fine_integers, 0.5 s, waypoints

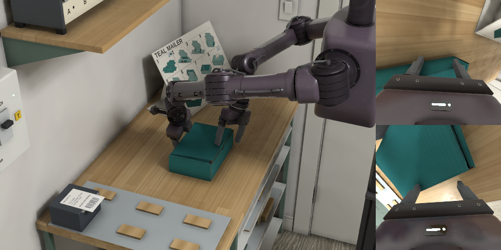R 446 -24 80, 14 28 -95, -39 -87 -32, 95. L 622 -8 55, 10 -43 -89, -3 -90 43, 75. Base. Camera -167 1568 1199, 37 -76 -53, -90 -43 -1
44639,-2402,7970,-27651,5897,-1144,9513,62201,-801,5519,26878,-154,1459,7502,0,0,0

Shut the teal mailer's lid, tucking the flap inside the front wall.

44637,-2393,6280,-27681,5898,-1154,9505,62192,-825,5519,26882,-155,1458,7502,7,-5,0
